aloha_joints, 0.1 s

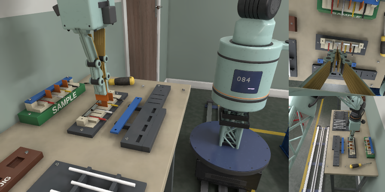R joints 35 42 92 0 48 -124, 707 -473 99, -2 2 -100, -100 2 2, 1. Torso joints 66. Base. Camera 1170 -202 336, -85 -27 -46, -29 96 -2
[0.610, 0.725, 1.612, 0.001, 0.832, -2.163, 0.01, 0.066, 0.000, 0.000, 0.000]

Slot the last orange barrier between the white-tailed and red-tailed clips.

[0.613, 0.761, 1.580, -0.002, 0.803, -2.164, 0.00, 0.066, 0.000, 0.000, 0.000]
